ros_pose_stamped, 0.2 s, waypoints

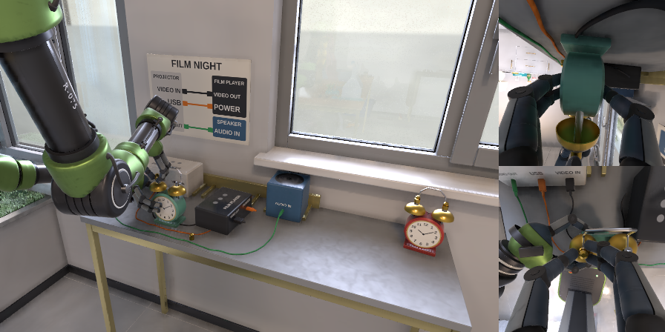R 532 78 155, 26 7 -96, 27 -96 0, 9, tips 0 -14 145, 12 12 147, -12 12 147. L 537 63 66, 16 -90 -41, 98 18 0, 44, tips 0 30 145, 12 -31 146, -12 -30 146. Base. Camera -94 -657 578, 78 49 -38, 54 -84 2
right_pose: {position: {x: 0.5318, y: 0.0778, z: 0.1554}, orientation: {x: -0.982, y: -0.136, z: -0.133, w: 0.018}}
right_gripper: {position: 0.0087}
right_thumb: {thumb_x: 0.0000, thumb_y: -0.0138, thumb_z: 0.1452}
right_index: {index_x: 0.0115, index_y: 0.0118, index_z: 0.1466}
right_middle: {middle_x: -0.0115, middle_y: 0.0122, middle_z: 0.1467}
left_pose: {position: {x: 0.5373, y: 0.0635, z: 0.0660}, orientation: {x: 0.540, y: 0.645, z: -0.347, w: 0.415}}
left_gripper: {position: 0.0436}
left_thumb: {thumb_x: 0.0000, thumb_y: 0.0303, thumb_z: 0.1445}
left_index: {index_x: 0.0115, index_y: -0.0305, index_z: 0.1462}
left_middle: {middle_x: -0.0115, middle_y: -0.0304, middle_z: 0.1461}
base: {forward: 0.0000, left: 0.0000, turn_left: 0.000}

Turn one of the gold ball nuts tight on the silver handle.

right_pose: {position: {x: 0.5327, y: 0.0777, z: 0.1555}, orientation: {x: -0.973, y: -0.192, z: -0.129, w: 0.027}}
right_gripper: {position: 0.0030}
right_thumb: {thumb_x: 0.0000, thumb_y: -0.0093, thumb_z: 0.1452}
right_index: {index_x: 0.0115, index_y: 0.0109, index_z: 0.1463}
right_middle: {middle_x: -0.0115, middle_y: 0.0097, middle_z: 0.1470}
left_pose: {position: {x: 0.5360, y: 0.0632, z: 0.0608}, orientation: {x: 0.541, y: 0.646, z: -0.346, w: 0.412}}
left_gripper: {position: 0.0290}
left_thumb: {thumb_x: 0.0000, thumb_y: 0.0043, thumb_z: 0.1375}
left_index: {index_x: 0.0115, index_y: -0.0067, index_z: 0.1387}
left_middle: {middle_x: -0.0115, middle_y: -0.0064, middle_z: 0.1381}
base: {forward: 0.0001, left: -0.0001, turn_left: 0.000}
